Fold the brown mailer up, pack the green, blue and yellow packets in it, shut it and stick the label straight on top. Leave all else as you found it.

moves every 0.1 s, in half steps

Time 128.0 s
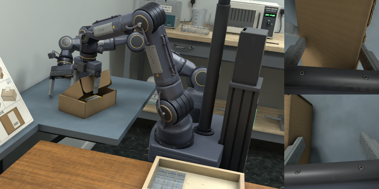C520 R422649634500583444411526538100e499590672 L450635619498600502585503447092e506549569

L514526492488500486512
L511522493
hold
hold
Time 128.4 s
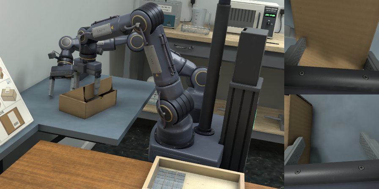C520 R422649634500583444411526538100e499590672 L451636619500600501585501447092e506549570

hold
hold
hold
hold
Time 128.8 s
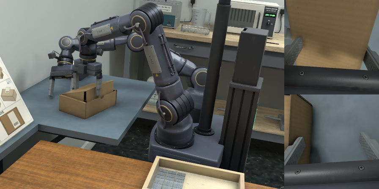C520 R422649634500583444411526538100e499590672 L452637618501600499585498447104e505549570

L515500490514500523486
R500498500500500500495 L527484483528500547481
R500488500 L540458477521500534500
R495480504500500500490 L545446476502500504480
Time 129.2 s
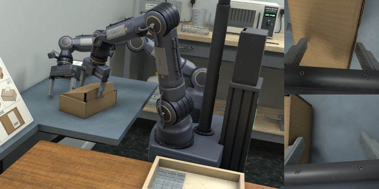C520 R422648634500583444411526538100e499591672 L456633615480597512583524449085e519546556

R492474509 L546452474486500480500
R495464511502500501478 L546464474481500470490
R507448523515504502500 L535488481483500473500
R523438540530508504474 L521510489488500481500
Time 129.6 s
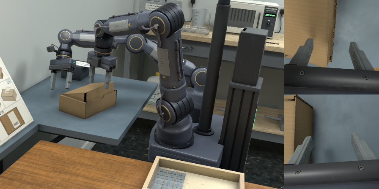C520 R420641637499585447411524540070e500590671 L465626610496600503585505447065e520546555

R539434559545510504500 L511530493
R550438575552512503469 L509544496498500496500
R557448584551510501500 L509550496
R560464586546504498464e553438478 L507546497
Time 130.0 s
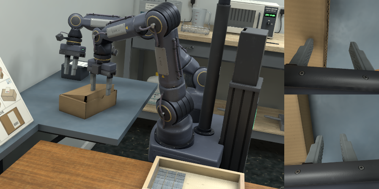C520 R430628651494598479414506551025e512571668 L466634609500600500585500447065e518546558

R559474580538502495500e546452481 L505536499
R554482565530502493500 L504520498
R534490540519500495500
R512496514 L503498499
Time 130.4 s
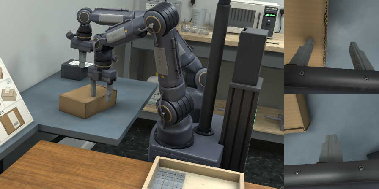C520 R440624665497600501415497553000e520563665 L467639609500600500585500447066e517547559

L502480501
L501458503
L498448503
L495454504
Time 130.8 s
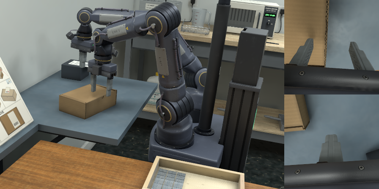C520 R440624665497600501415497552000e520563665 L467632609500600500585500447065e518546557

L498472503
hold
L502498501
hold
B499500500
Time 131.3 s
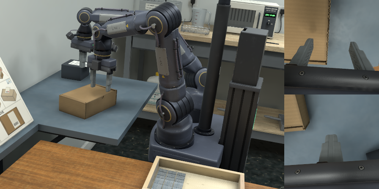C520 R440624665497600501415497552000e520563665 L466629610500600500585500447065e519546557

B491498500
R504498500 B476495500
B461491500
B451489500
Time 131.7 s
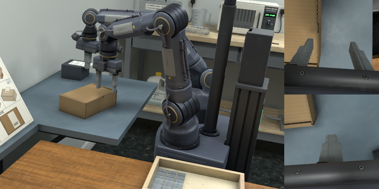C520 R448625664498600501415497552000e529563664 L475629608500600500585500447065e528546555

B449489500
B454490500
B466492500
B483496500
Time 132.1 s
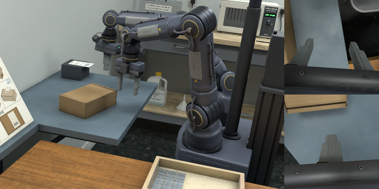C520 R469624660497600501415497552000e548563661 L495629605500600500585500447065e547546552

hold
hold
hold
hold
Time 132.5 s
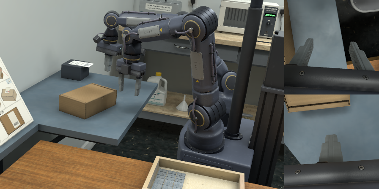C520 R469625661498600501415497552000e549563660 L495629605500600500585500447065e548546552

R488490570513490524510 L449492511502500501484
R470486638526480546513 L388490523501500503467
R470484650525480548500 L354490533
R476486621522484541514 L346488533501500503460
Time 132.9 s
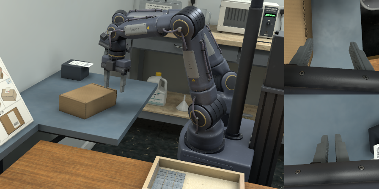C520 R464623682473595512414470541013e558557668 L476627609500600500585500447065e536549562

R480488598518486536500 L346488530502500504460
R482488587514486532505 L351488529502500504460
R484490584512488531500 L368488528502500504460
R485490582512488531500 L388490523
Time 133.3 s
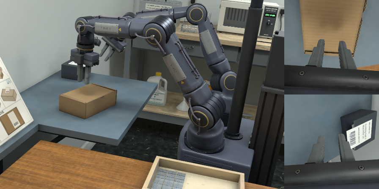C520 R459621701449584518421446529023e565554676 L445625615498600501585502448025e515561577

R485490582512488531505 L407492518
R482490583509488531500 L446496512501500503500
R483490581507490530500 L481498505
R492490551506494520500
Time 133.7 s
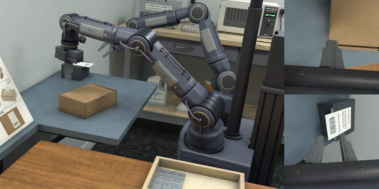C520 R455619719430569518433428518028e569554688 L432624617497600501585503447000e505573584

hold
hold
hold
hold
hold
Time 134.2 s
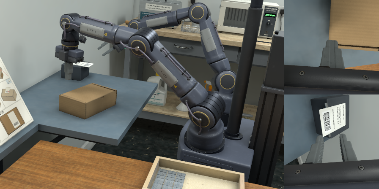C520 R455619721428567519435425516028e569555689 L432624617497600502585504447000e505572584

hold
R500500496
hold
R501498498
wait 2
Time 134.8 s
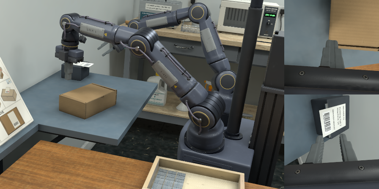C520 R455619721428567519435425516028e569555689 L432624617497600502585504447000e505572584

R499514506489484507500e506516548
R496528514481466516500e516538596
R498532527476460520500e519556619
R494532525474454524500e513578625
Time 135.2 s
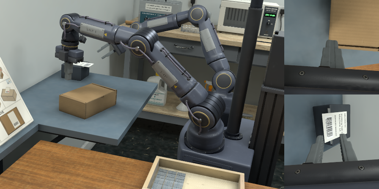C520 R454624723421561497439422513028e572561704 L432624617497600502585504447000e505572584

R492534525471450529500e502606628
R492536528468448530500
R491534530472454527500
R487536525477462523500
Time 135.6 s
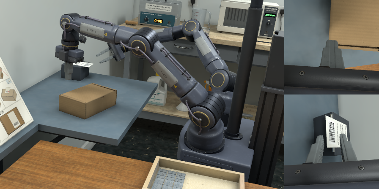C520 R452631729419541457451414511028e569585727 L432624617497600502585504447000e505572584

R471532501487478513500
R458522477495492504500
R457512467499498502500
R467508473500500500487
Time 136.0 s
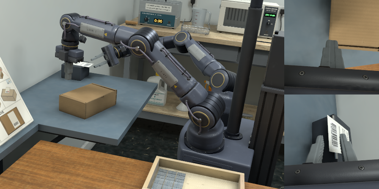C520 R444637727422533447455412512028e560598728 L432624617497600502585504447000e505572584

R480500483
R489490491500502500483
R496486495
R499486497500500500471
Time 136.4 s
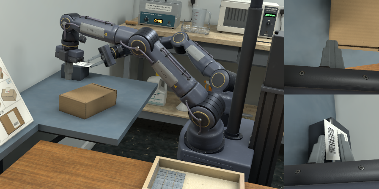C520 R441636725422533447454412512015e558598727 L432624617497600502585504447000e505572584

hold
R498500499
hold
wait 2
R497494498
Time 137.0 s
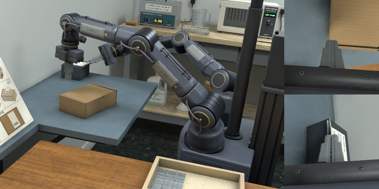C520 R441634725422533447455412512000e558598727 L432624617497600502585504447000e505572584

R496484500
R494468499
R499458497
R508446498
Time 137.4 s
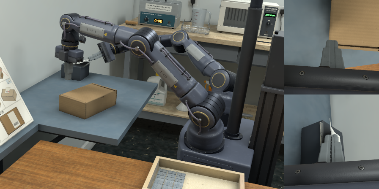C520 R440629725422533447454412512000e557596725 L432624617497600502585504447000e505572584

R514444488
R519454446501504503500
R523462401502508504500
R526472376502508504500
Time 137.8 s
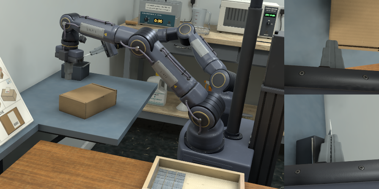C520 R443619714420532449456411513000e565584724 L432624617497600501585503447000e505572584

R528488365501510503500
R529500352501512503500e537478504
R532504347503512502500e523504516
R532502347502512504500e502508508
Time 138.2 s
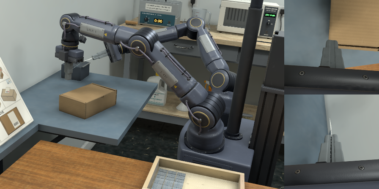C520 R449619684416531457459410515000e573578724 L432624617497600502585503447000e505572584

R529502352501514505500e480492483
R528502353501514505500e463480461
R527502360501512505500e454476449
R525504375502512504500e448480443
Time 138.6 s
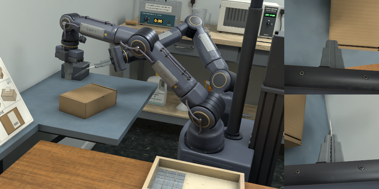C520 R456619653411528465464408518000e567574717 L432624617497600502585504447000e505572584

R523506385502512504500e444484438
R522504391502510504500e444490438
R518504408501510503500e449496441
R516502423e458498449
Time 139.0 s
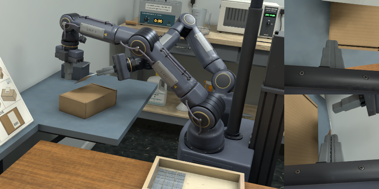C520 R460620631408526473468407519000e556572704 L432624617497600502585504447000e505573584

R511500460500504500500e477500472
hold
hold
hold
